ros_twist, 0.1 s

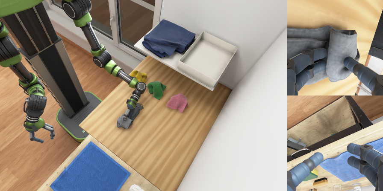R 376 -362 231, 41 -11 -91, 33 94 4, 37, tips 0 -27 146, 12 27 146, -12 27 146. L 566 78 41, 15 -67 -73, 15 -72 68, 27, tips 0 22 145, 12 -21 146, -12 -22 146. Base. Camera 953 -297 1241, -30 43 -85, 77 64 5

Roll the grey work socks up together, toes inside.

right_twist: {linear: {x: 0.000, y: 0.000, z: 0.000}, angular: {x: 0.00, y: 0.00, z: 0.00}}
right_gripper: {position: 0.037}
right_thumb: {thumb_x: 0.000, thumb_y: 0.000, thumb_z: 0.000}
right_index: {index_x: 0.000, index_y: 0.000, index_z: 0.000}
right_middle: {middle_x: 0.000, middle_y: 0.000, middle_z: 0.000}
left_twist: {linear: {x: -0.006, y: 0.017, z: -0.001}, angular: {x: 0.69, y: 0.15, z: -0.01}}
left_gripper: {position: 0.036}
left_thumb: {thumb_x: 0.000, thumb_y: -0.022, thumb_z: -0.005}
left_index: {index_x: 0.000, index_y: 0.018, index_z: -0.004}
left_middle: {middle_x: 0.000, middle_y: 0.018, middle_z: 0.000}
cmd_vel: {linear: {x: 0.000, y: 0.000}, angular: {z: 0.00}}
